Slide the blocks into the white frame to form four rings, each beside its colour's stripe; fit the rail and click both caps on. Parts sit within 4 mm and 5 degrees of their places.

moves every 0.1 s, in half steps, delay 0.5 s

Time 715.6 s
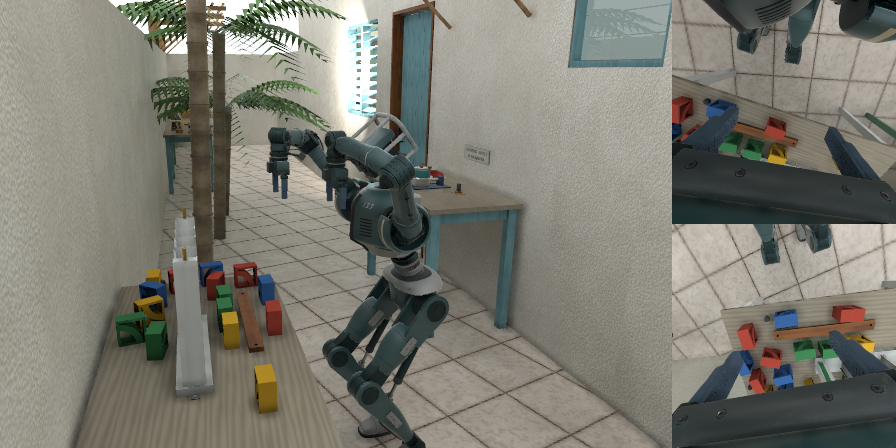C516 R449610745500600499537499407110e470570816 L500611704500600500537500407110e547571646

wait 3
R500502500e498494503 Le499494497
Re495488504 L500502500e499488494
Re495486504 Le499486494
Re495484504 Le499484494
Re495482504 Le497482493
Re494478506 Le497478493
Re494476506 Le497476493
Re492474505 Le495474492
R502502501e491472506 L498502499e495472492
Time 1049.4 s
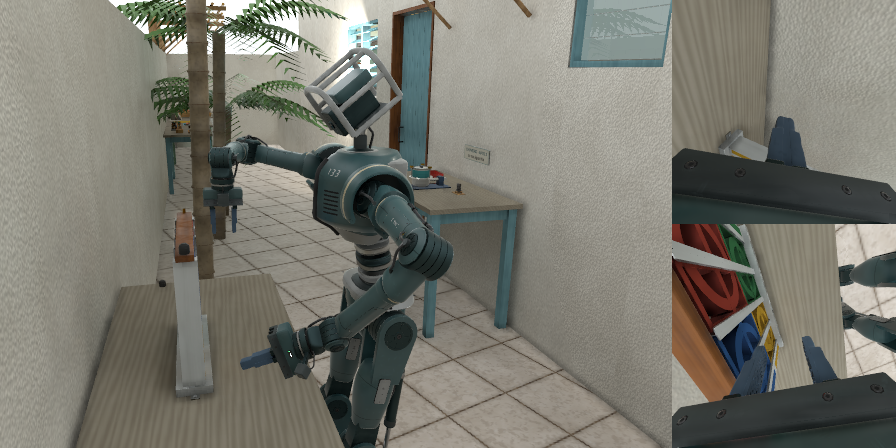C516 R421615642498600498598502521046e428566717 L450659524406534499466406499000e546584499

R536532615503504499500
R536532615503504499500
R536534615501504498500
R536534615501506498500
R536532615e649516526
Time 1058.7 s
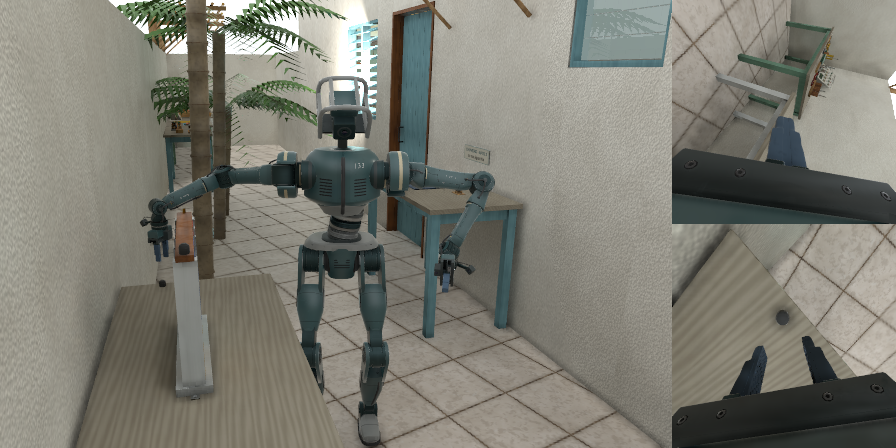C516 R323687775500600500524500597046e385609812 L594682683477534409492406467000e641608769

hold
hold
hold
hold
hold
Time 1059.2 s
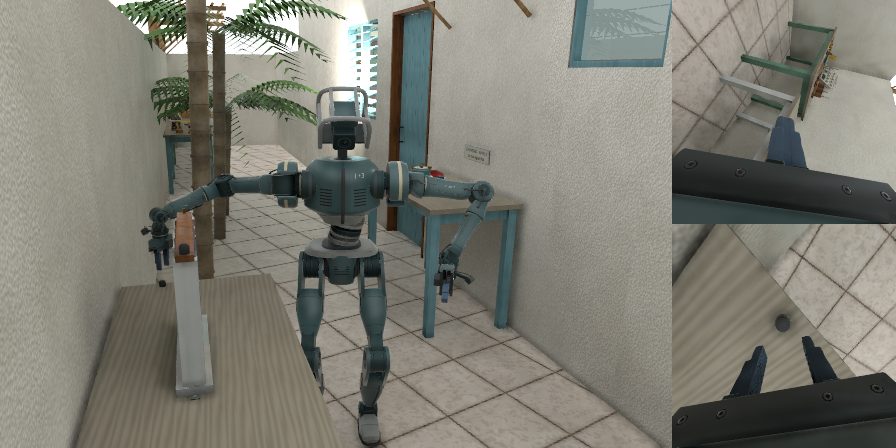C516 R323695775500600500524500597046e385618812 L594691683477534409492406467000e642616770

R487502501
R477502502
R485502502500502500500
hold
hold
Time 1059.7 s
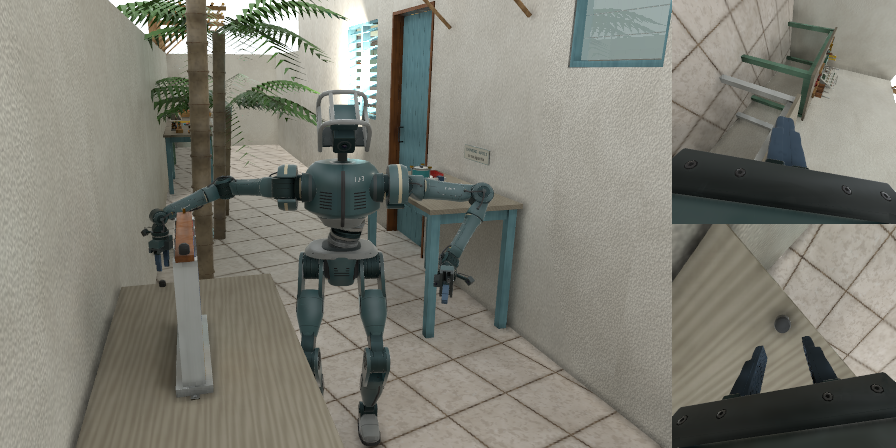C516 R323696775500600500524500597046e385618812 L594691683477534409492406467000e642616770

hold
R503522499
R506542499
R506552499
R503552499e499528490
R500546500
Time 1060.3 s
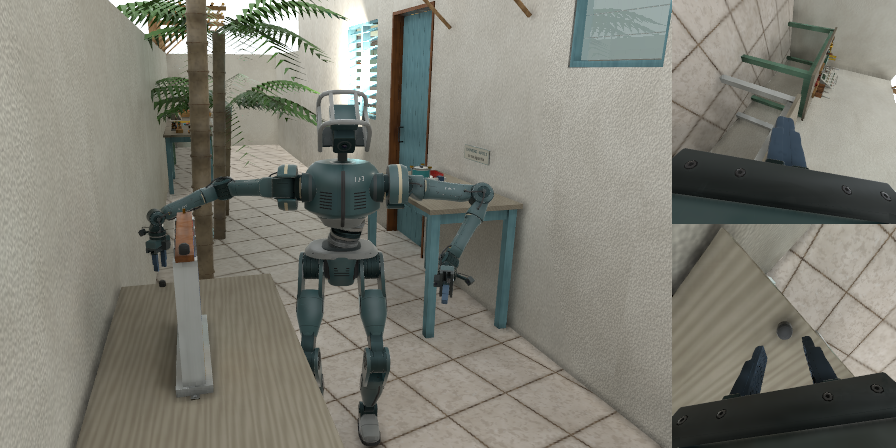C516 R320696776500600500525500597046e384619810 L594691683477534409492406467000e642616770

R500536500
R500532500
R500528500500500500460
R500516500500500500460
R500506500500500500460
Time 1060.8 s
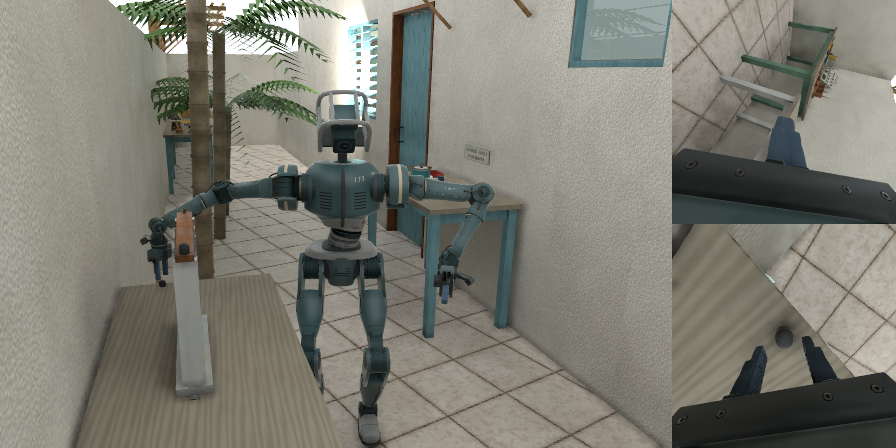C516 R321706776500600500525500597046e383623808 L594691683477534409492406467000e642616770

R500500500500500500467
hold
hold
hold
hold
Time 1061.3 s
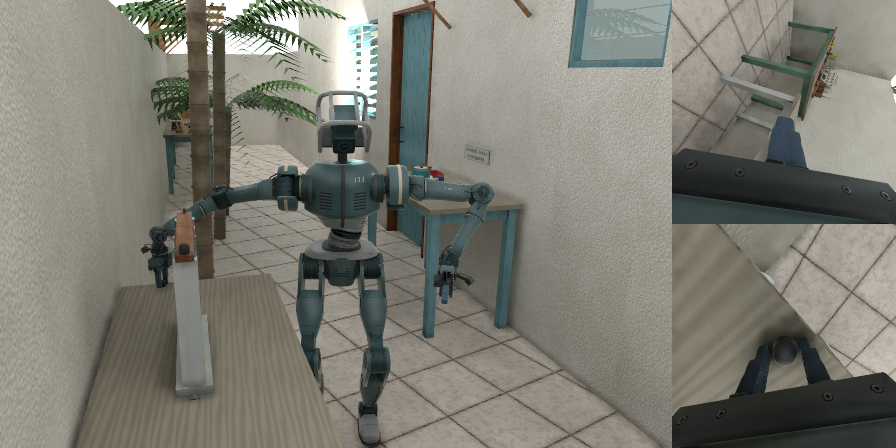C516 R321714776500600500525500597029e383627805 L594691683477534409492406467000e642616770

R500478500
R500456500
R502446501
R500450500e506480516
R500470500
hold
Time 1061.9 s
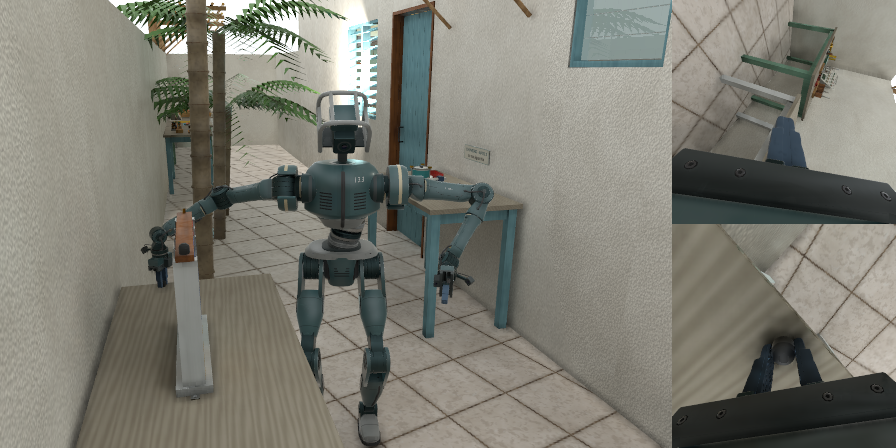C516 R321712776500600500525500597026e383626806 L594691683477534409492406467000e642616770

hold
hold
hold
hold
hold
